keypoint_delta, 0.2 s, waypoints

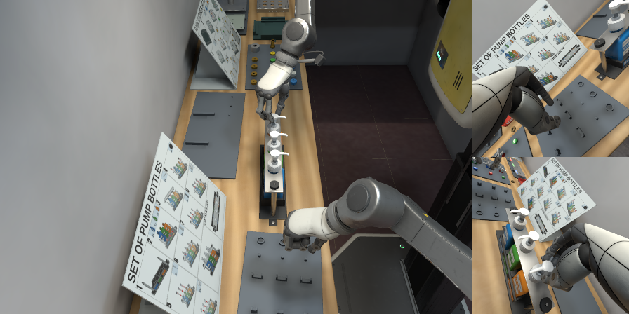R 83 713 894, 2 100 -4, -76 -1 -65, 18, tips 16 33 134, 26 67 135, 7 67 135, -11 44 63. L 119 747 473, 0 100 0, 95 0 -30, 12, tips 15 -31 134, 16 -71 136, 7 -47 80, -11 -44 71. Base. Camera 1760, -3 70 71, 100 4 0

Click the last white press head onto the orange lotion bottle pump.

R503504494483500499505500517t500512496i499493498m500495498r500502498 L500500501505500498496500501t500501500i500501500m500500500r500500500 B500500500
